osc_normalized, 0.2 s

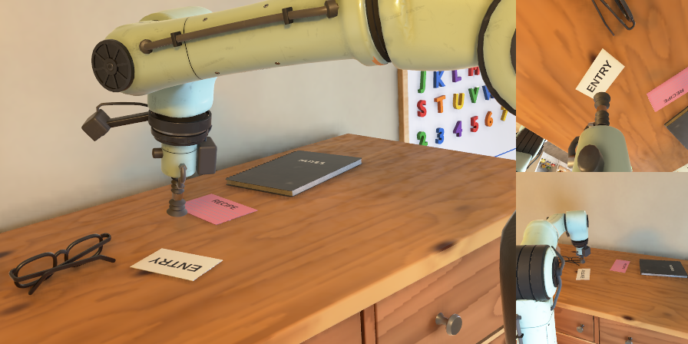R 718 45 72, 23 5 -97, 92 -34 20, 40. Camera 112 360 305, 78 -56 -28, -61 -79 -9

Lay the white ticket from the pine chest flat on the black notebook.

[0.016, -0.005, -0.025, 0.010, 0.002, -0.014, -1.00]
